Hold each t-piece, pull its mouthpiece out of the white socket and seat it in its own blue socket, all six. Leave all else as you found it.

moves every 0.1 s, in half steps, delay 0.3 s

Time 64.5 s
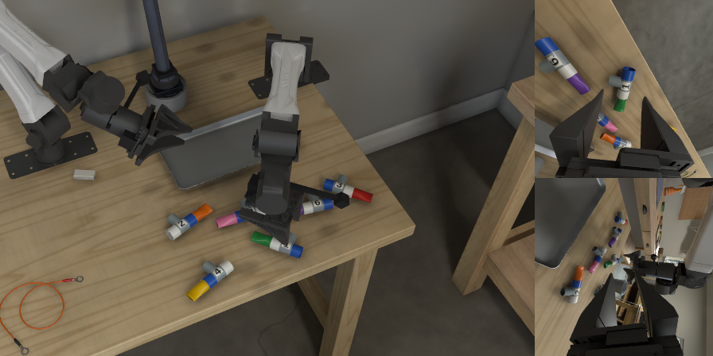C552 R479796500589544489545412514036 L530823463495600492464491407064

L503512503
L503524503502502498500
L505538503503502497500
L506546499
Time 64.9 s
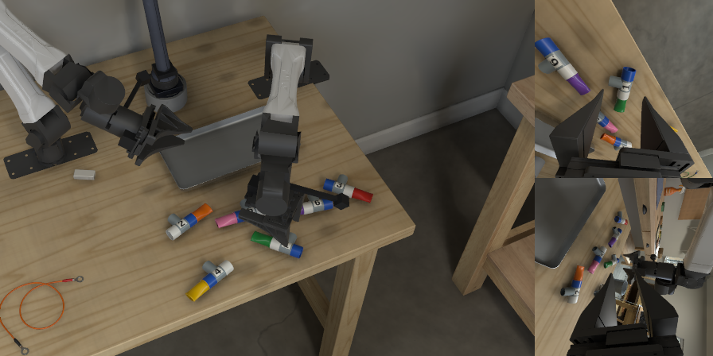C552 R479796500589544489545412514036 L530823463495600493463492407064

L506552501498502498500
L502546500
L502530500498502498500
L502516498
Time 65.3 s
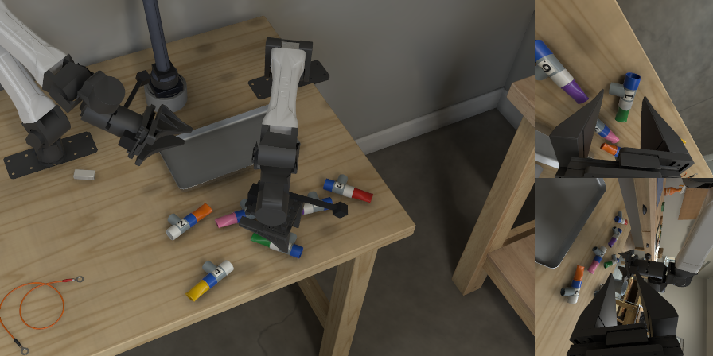C552 R479796500589544489545412514036 L531833463497600495463494407064

L502506498
hold
hold
hold
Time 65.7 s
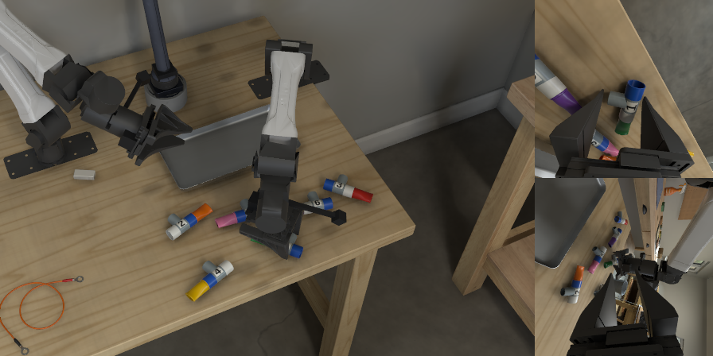C552 R479796500589544489545412514036 L531837464497600495462494408064

L502496498498502500460
L503496497498502500460
L500496498500502500460
L500496498500500500490
L500498498500500500490
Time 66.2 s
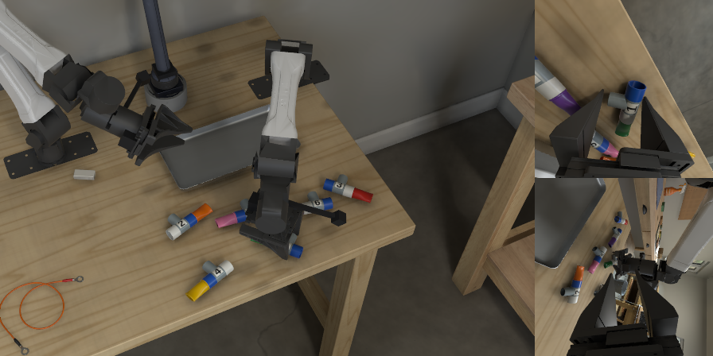C552 R479796500589544489545412514036 L531838464497600495462494408061

L500498498500500498490
L502494500
L502480502500500500500
L496466507499498504500
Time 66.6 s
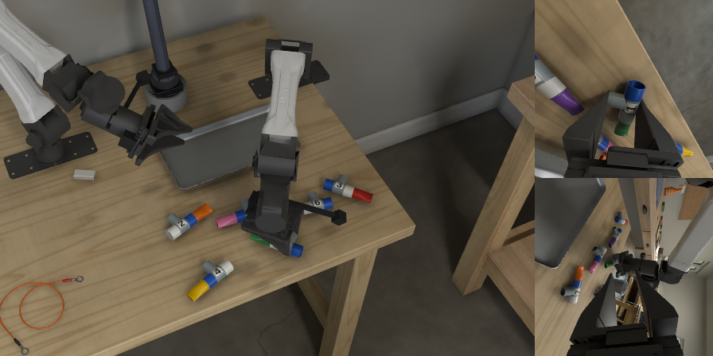C552 R479796500589544489546412514036 L531837463497600494462494408045

R504500501 L489446522497494512500
R511504498 L481436539497488522500
R528510496 L472436564497484532500
R543518491 L464442582498480538500
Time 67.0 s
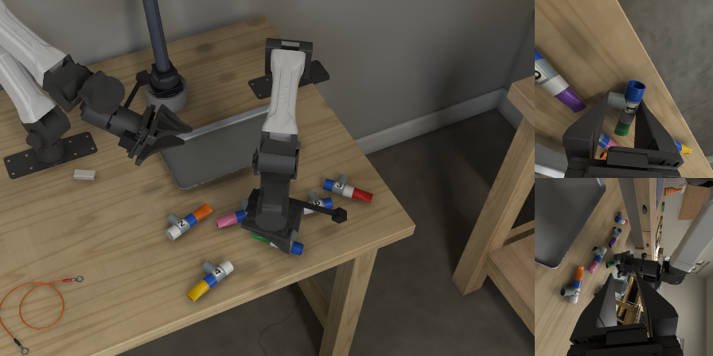C552 R479796500589544489545412514036 L531833464496600494463493408045

R555524489 L462448594499478543500
R562526489 L463456596499478543500
R559526490 L465468587500482537500
R553524491 L468476571500488531500
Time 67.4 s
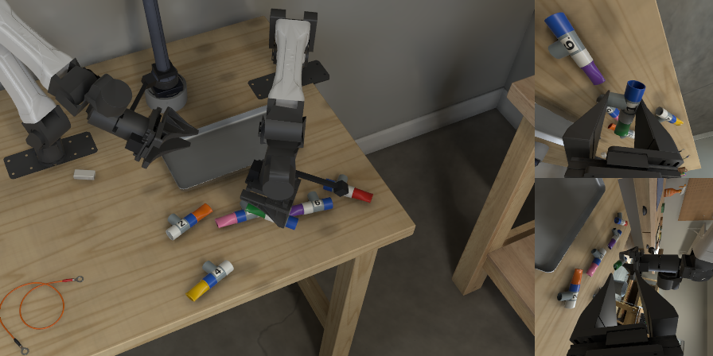C552 R483798500589544489545412514036 L526823474480598492472486405045

R539516492 L477484548500492520500
R526508495 L488490528
L494494511501496506500
L497496503
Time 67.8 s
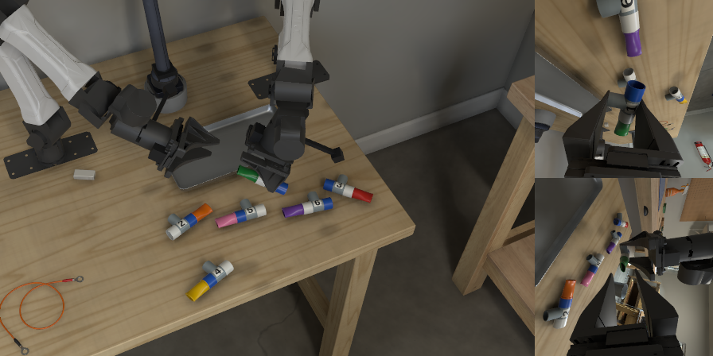C552 R494803498589544489545412514036 L520816490458590489487482403045

hold
R503496497500502498500
hold
R505498497
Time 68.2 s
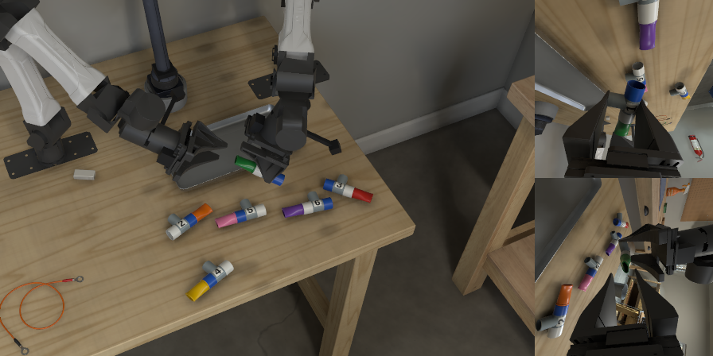C552 R496804498589544489545412514036 L518815494454588488490481402045

R511502496498500500500
R522506494494500499500
R535508491493500496500
R543512489493500496500
R539510490
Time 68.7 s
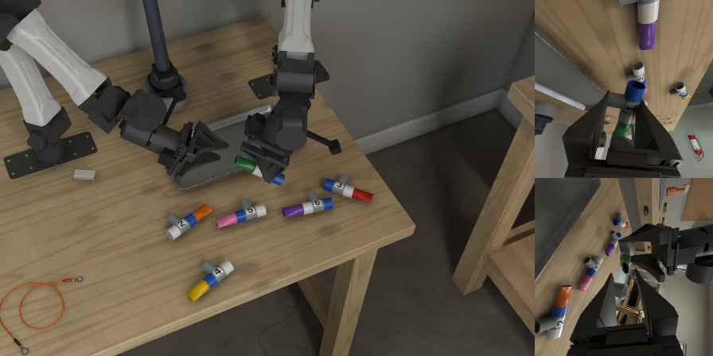C552 R498805497589544489545412514036 L518815494454588488490481402045

R526508493496500499500
hold
R507500497
hold
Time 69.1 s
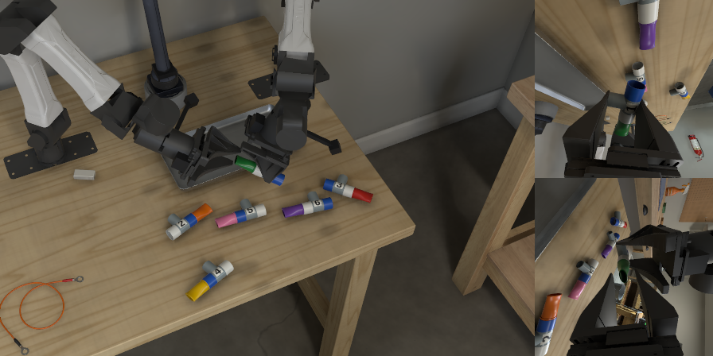C552 R504807496590543488544412517036 L518815494454588488490481402045

hold
R507502495493496496500
R510504492489496496500
hold
R505502497
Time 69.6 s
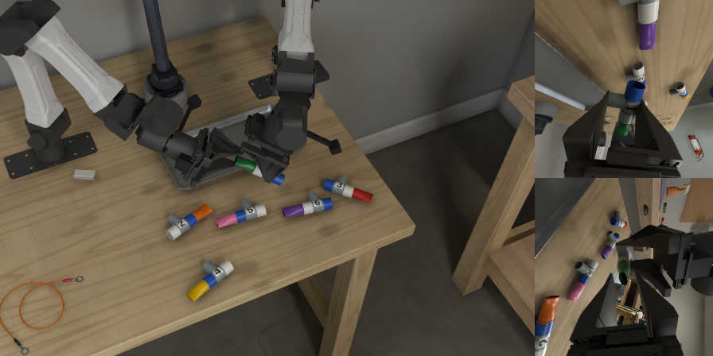C552 R505808496589543488545412517036 L518815494454588488490481402045

R502502498498498500500
hold
hold
R500498500498500500465
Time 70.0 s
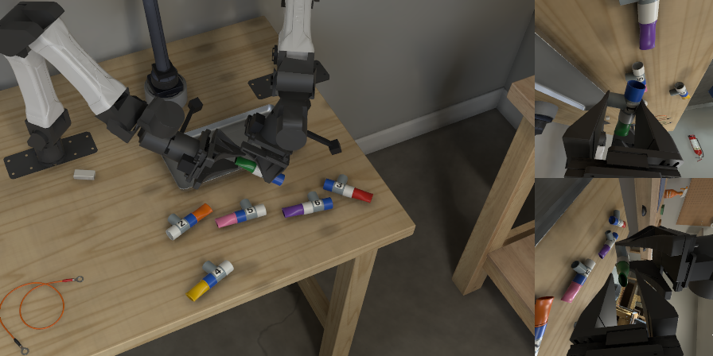C552 R506808495590541488543412521036 L518815494454588488490481402045

hold
hold
hold
L500500500500500500500
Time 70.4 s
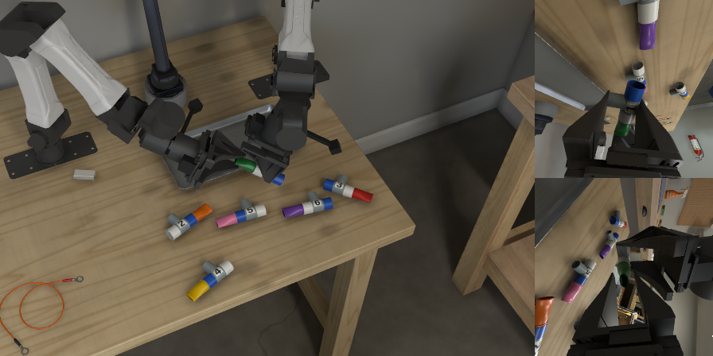C552 R506809495590541488543412522020 L518815494454588488490481402045

R500496502500498498500 L514502501499498494500
R499496504502498498500 L531506500501494486500
R498494508509498498500 L546508497500492480500
R497492512513498497500 L560512496502490474500
R497490514524502495500 L571514495501488467500
R495488513532504495500 L577516496502488464500
R495486515538506494500 L579516496502488464500
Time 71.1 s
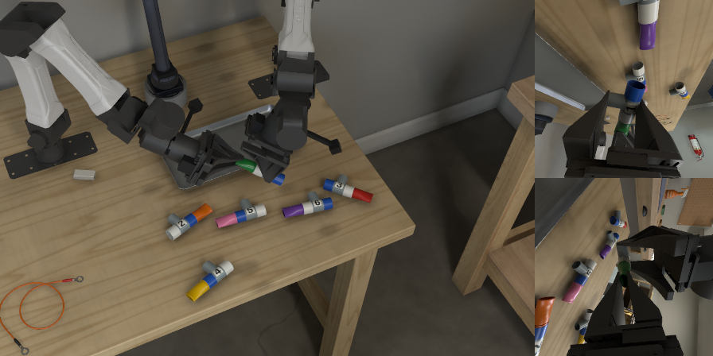C552 R506808495590541488543412519012 L520815494455589488491482402045

R495484515541508492500 L580516497502488464500
R493486515541508492500 L570512497500488463500
R490488508539512492500 L537504498499492475500
R491490504534512493500 L518502500499496485500
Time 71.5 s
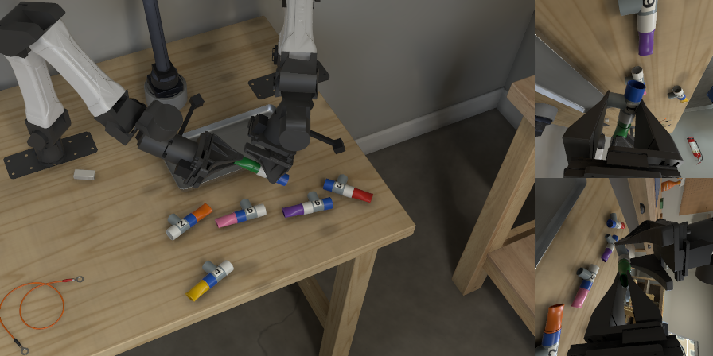C552 R505807496591541490541409501012 L524816494461591487492483402045

R493490505528510494500 L510502500499498496500
R495492503517506497500 L504502501500500500500
L500500498
R500496502502500498500
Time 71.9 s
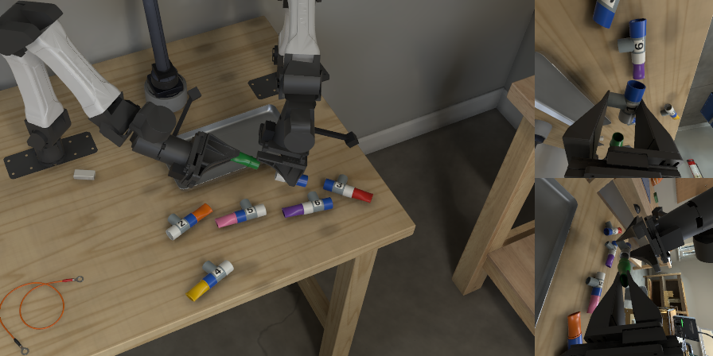C552 R504806497592540492537410477012 L531818494474596486494484401045

hold
hold
L501500504505486505500
L502500511510468508500
L502500521521438515500
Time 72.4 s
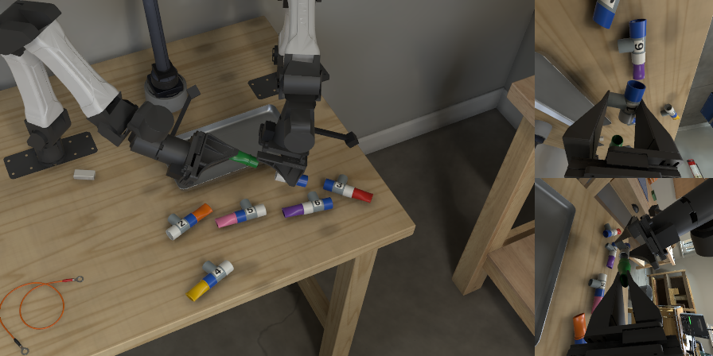C552 R503805497592539492536411472012 L531818494474595486494484401045

L498500528530412521500
L493500533539394527500
L487500532545384530500
L480500526547382528500
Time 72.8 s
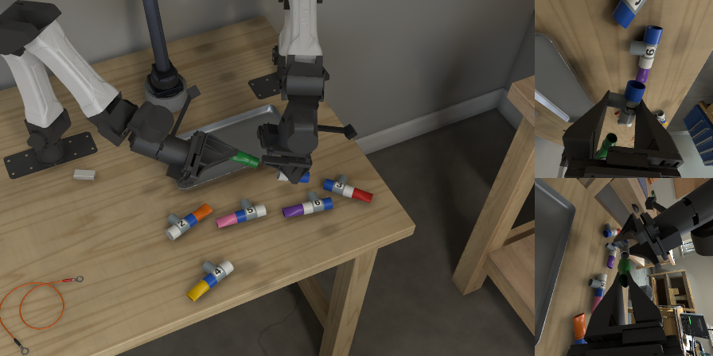C552 R503805497592539492536411472012 L531818496471595487521493402045

L476498517549382529500
L472498508553384528500
L469496502555384528500
L469496491557384529500
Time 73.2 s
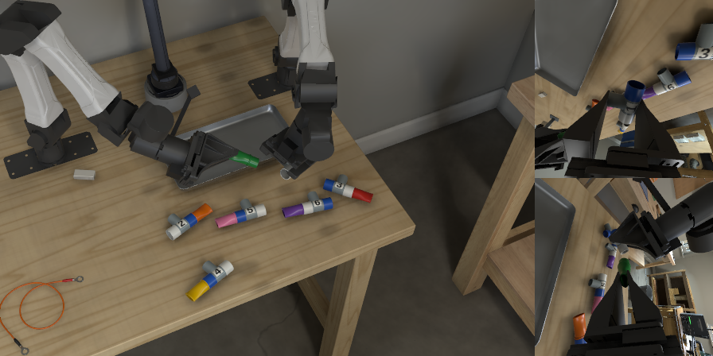C552 R503805497592539492536411472012 L529818502462592489583528453045

L471496482557386529500
L476496470560388527500
L481496463562388527500
R502498500 L489496457562394527500
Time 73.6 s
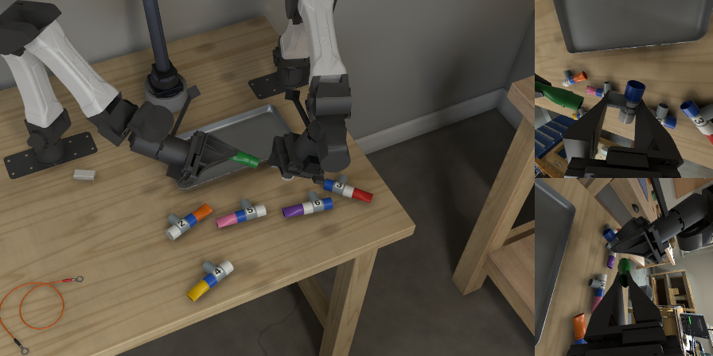C552 R503805497592539492536411472012 L523817501454588490582547532045

R504500501 L495494454558404527500
R508500500 L501496459547424520500
R511500498 L504498470534448515500
R511500498 L504500482518470510500
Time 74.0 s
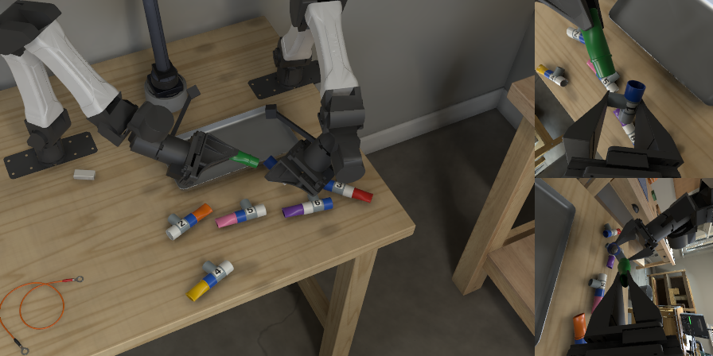C552 R504805497592539493536411472012 L521817495447584490538534586045

R509500498
hold
hold
hold
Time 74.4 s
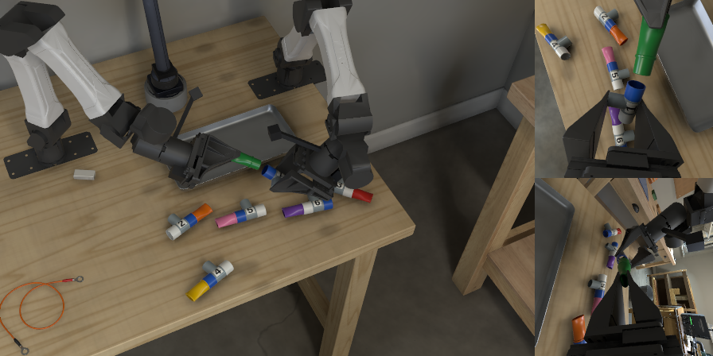C552 R505806497592539493536411472012 L522817490443582489507518598045

R511498496
R520498494
R524500493
R520502494
R511510494
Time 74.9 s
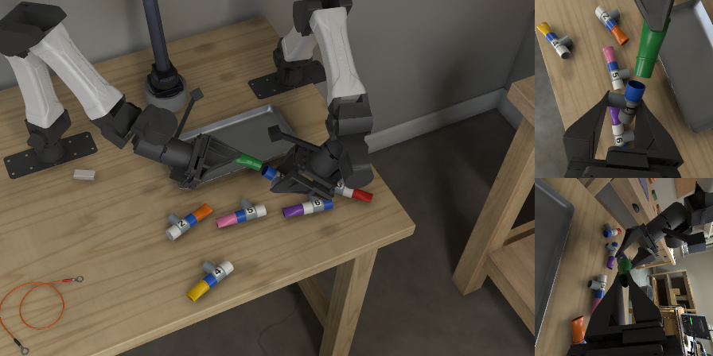C552 R506807497592539493536411472012 L522817490443582489507518598045

R503516495
R497520497
R492526498 L498498502502498502500
R494522499 L498496502501498496500
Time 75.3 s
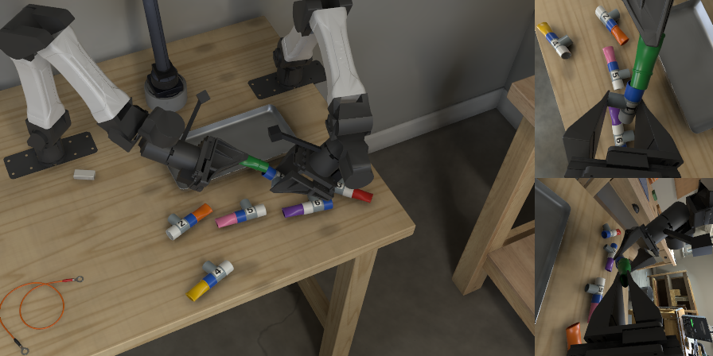C552 R509808496592539493536411472012 L522817490444582489507518598045

R502510500 L500494500500496490500
R508502502 L502490498501494484500
R510498502 L502490500502492480500
R508496502 L502492500500492482500
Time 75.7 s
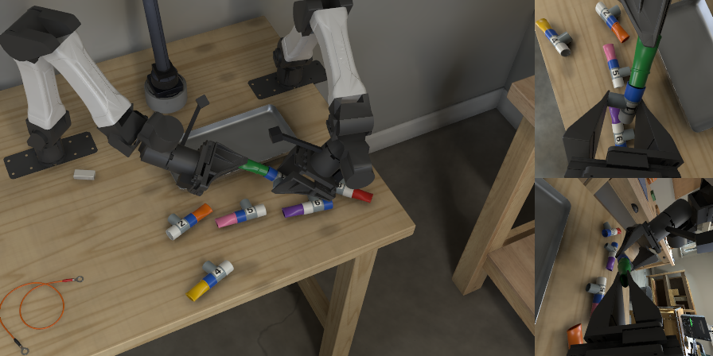C552 R508810495592538493534410472012 L522817490445583489507518598045

R508496502 L500494500499494485500
L498496500
hold
hold
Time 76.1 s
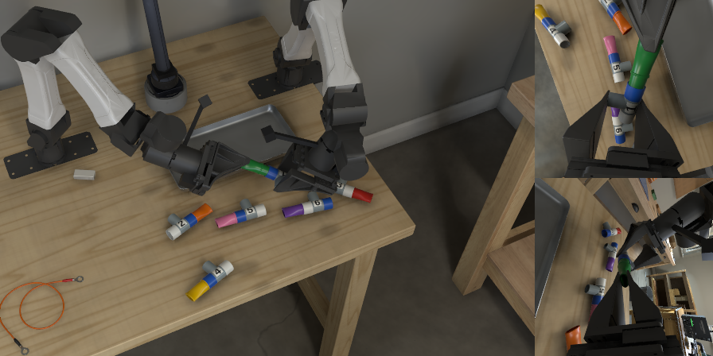C552 R510810496592539493535411472012 L523816490456589487505517598045

R498494500 L494498499501500506500
R492492500 L492498498499502512500
R484488501 L490498498500504520500
R477484503 L490500498500506527500
R478482508 L495502497499506524500
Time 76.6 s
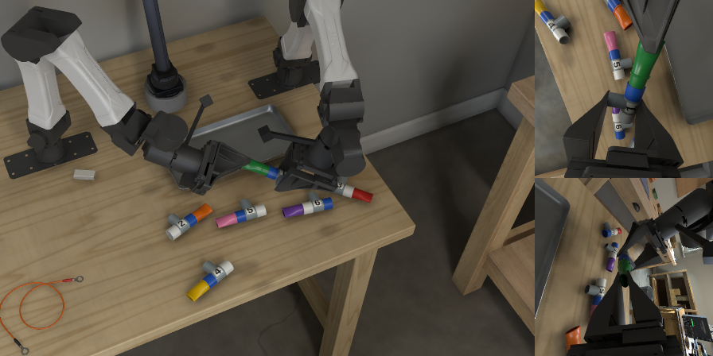C552 R510810496592539493536411472012 L523816490459590487505517598045

R484484509 L497502497498506518500
L498500498500504510500
R497496505 L498500500
R499500504
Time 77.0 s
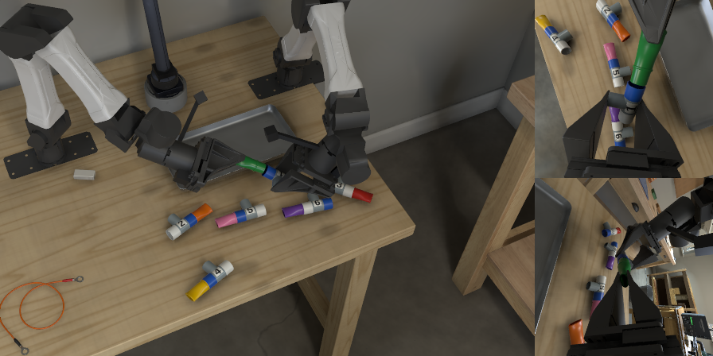C552 R507807496592539492535411471012 L522816489447584488506517598045

hold
hold
R507504497
R512508492
R516510493
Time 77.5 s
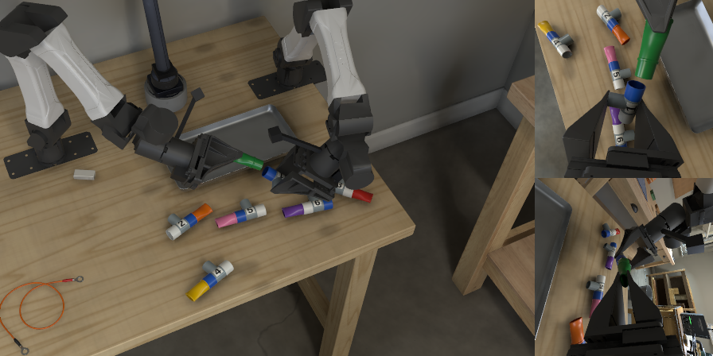C552 R506806496592539492535411472012 L522816489444582489506518598045

R515508497
R511510498
R503514495
R499518496
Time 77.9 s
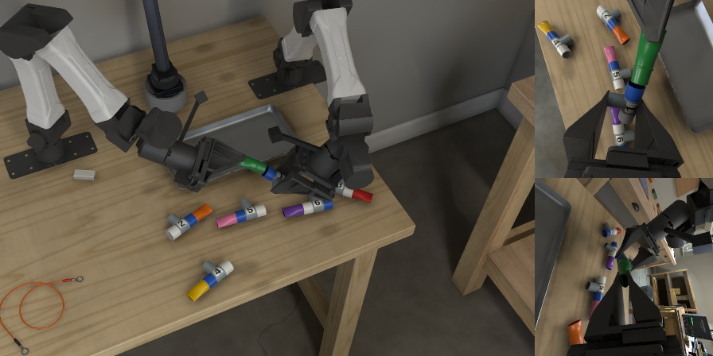C552 R508808495592539493536411471012 L522816489444582489506518598045

R496522499 L498498500500500502500
R498520500 L498498500499498496500
R502516500 L500496502499498487500
R504508501 L502494502498496479500
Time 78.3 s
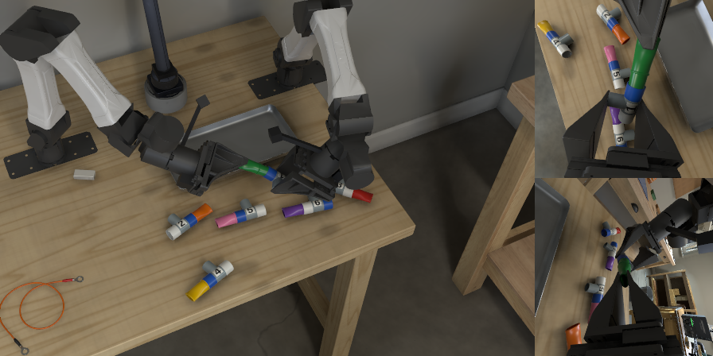C552 R509810495593537493534410472012 L522817489444582489507518598045

R506502501 L502492502499496477500
R506500499 L502492502500496480500
R504500499 L499494504501498486500
L497494503
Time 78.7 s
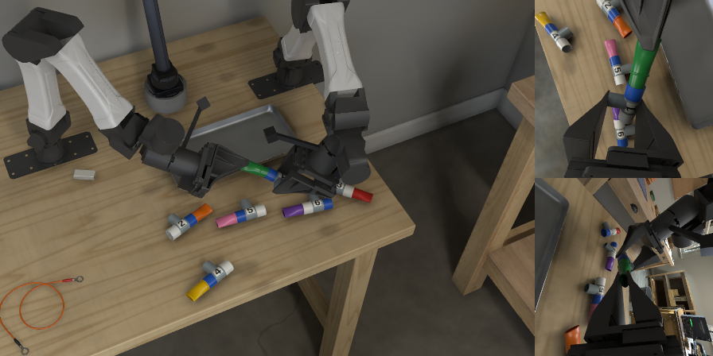C552 R509810495592537493534410472012 L522816489453587487507518598045

R502500498 L495494503500500498500
hold
hold
R494496499 L495496503501500506500
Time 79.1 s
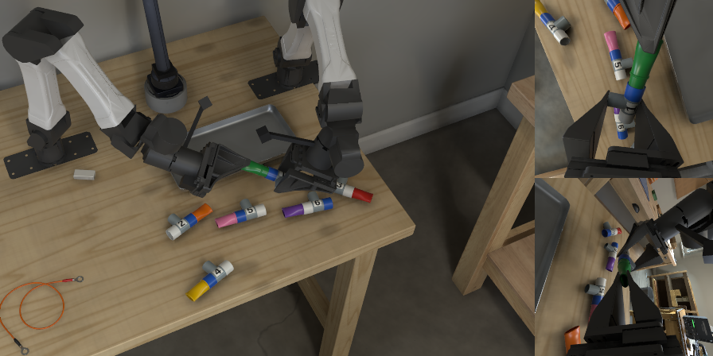C552 R510810495592539494535411471012 L523816489461591486507518598045

R488494499 L495498503502500509500
R477488503 L493498503503502515500
R472486506 L492504500502504519500
R478484510 L494504499501504523500
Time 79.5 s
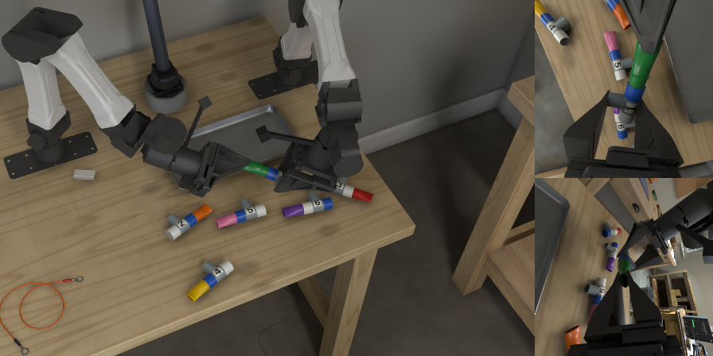C552 R509810495592539493535411471012 L523816489460591486507518598045

R488488510 L494502499501502523500
R497490505 L494500499500502518500
R499494504 L496500501499502514500
R502496502
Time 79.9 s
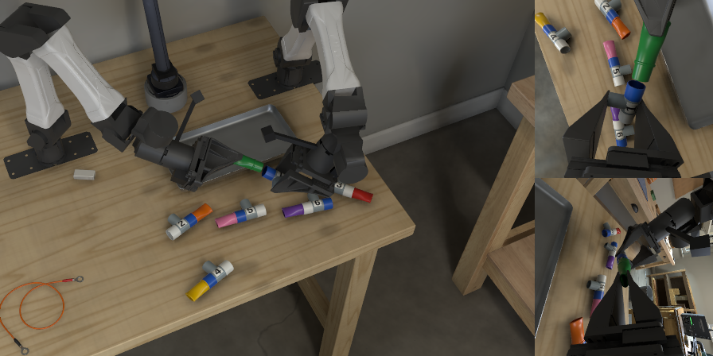C552 R505807496592538493535411472012 L522816489450586488507517598045

hold
hold
hold
R503502495
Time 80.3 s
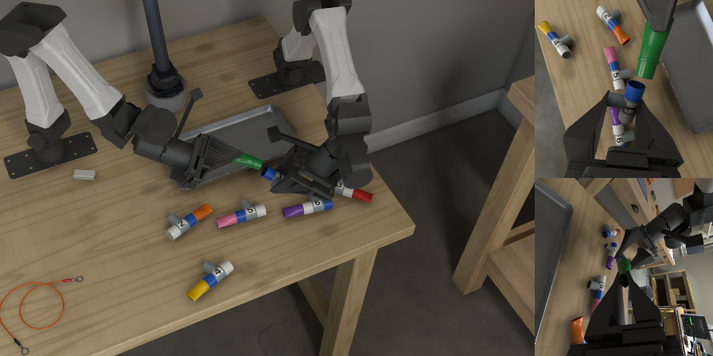C552 R505806497592539493535411472012 L522817489444582489506518598045

R506504491
R510506492
R511504494
R513502497
R513504499
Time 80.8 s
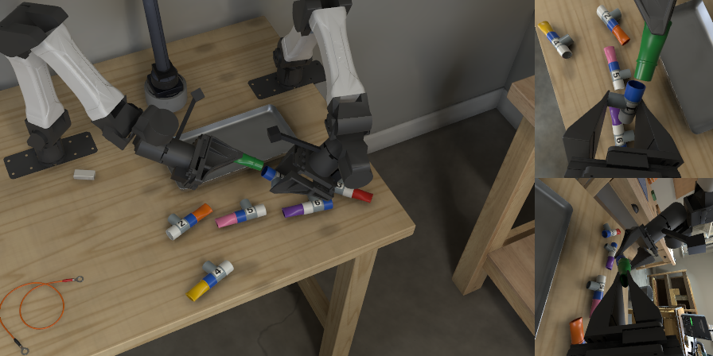C552 R506807496592539493536411471012 L522817489444582489506518598045

R509510498
R502516498
R497520497
R495524497
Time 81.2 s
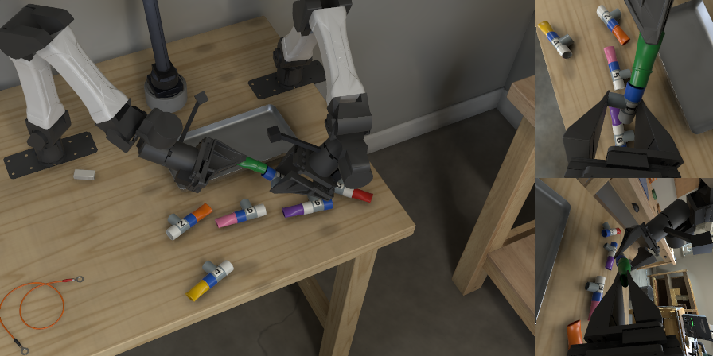C552 R508808495592539493536411471012 L522817489444582489506518598045

R500518498 L500498500501500496500
R504514501 L500496502501498488500
R506508501 L504494501500494482500
R508502500 L506492501499494477500
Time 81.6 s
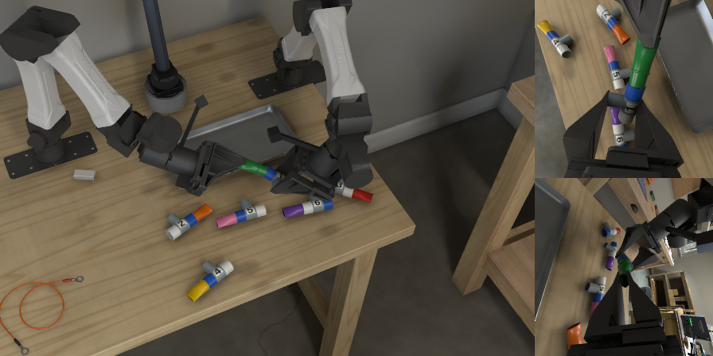C552 R508810495593537493534410472012 L522817489445583489507518598045

R508500500 L504494501500496482500
R508498500 L502494502499496485500
L500496502500498492500
R504498499
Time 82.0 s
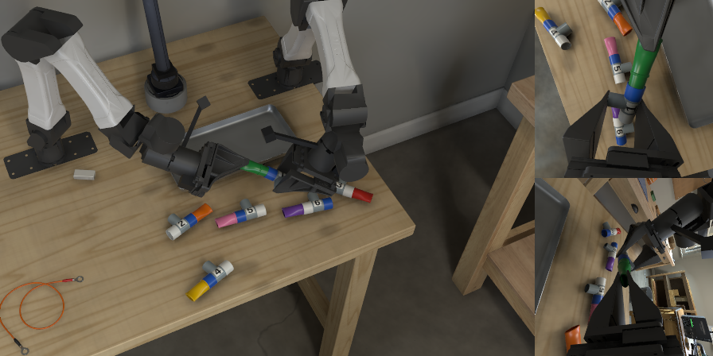C552 R510810495592538493535411472012 L523816489457589487506517598045

hold
hold
R496494499 L494496499501500504500
R488492499 L494496499500500508500
